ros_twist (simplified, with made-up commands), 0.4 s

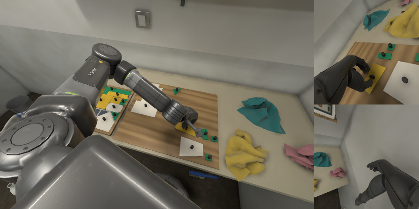R 349 -466 622, 0 0 -100, 87 -50 0, 96, tips 15 -12 123, 21 106 124, 4 106 125, -13 107 122, -28 104 102. L 385 74 53, 0 0 -100, -95 31 0, 26, tips 15 -27 124, 24 -67 125, 6 -67 125, -10 -40 66, -21 -39 60. Base. Head 33 52. Camera 56 39 602, 51 34 -79, 55 -84 0

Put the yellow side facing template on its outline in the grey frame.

right_twist: {linear: {x: 0.000, y: 0.000, z: 0.000}, angular: {x: 0.00, y: 0.00, z: 0.00}}
right_gripper: {position: 0.096}
right_thumb: {thumb_x: 0.000, thumb_y: 0.000, thumb_z: 0.000}
right_index: {index_x: 0.000, index_y: 0.000, index_z: 0.000}
right_middle: {middle_x: 0.000, middle_y: 0.000, middle_z: 0.000}
right_ring: {ring_x: 0.000, ring_y: 0.000, ring_z: 0.000}
right_little: {little_x: 0.000, little_y: 0.000, little_z: 0.000}
left_twist: {linear: {x: -0.003, y: 0.002, z: 0.000}, angular: {x: 0.00, y: 0.00, z: 0.00}}
left_gripper: {position: 0.026}
left_thumb: {thumb_x: 0.000, thumb_y: 0.000, thumb_z: 0.000}
left_index: {index_x: 0.000, index_y: 0.000, index_z: 0.000}
left_middle: {middle_x: 0.000, middle_y: 0.000, middle_z: 0.000}
left_ring: {ring_x: 0.000, ring_y: 0.000, ring_z: 0.000}
left_little: {little_x: 0.000, little_y: 0.000, little_z: 0.000}
cmd_vel: {linear: {x: 0.000, y: 0.000}, angular: {z: 0.000}}
head: {pan: 0.00, tilt: 0.00}
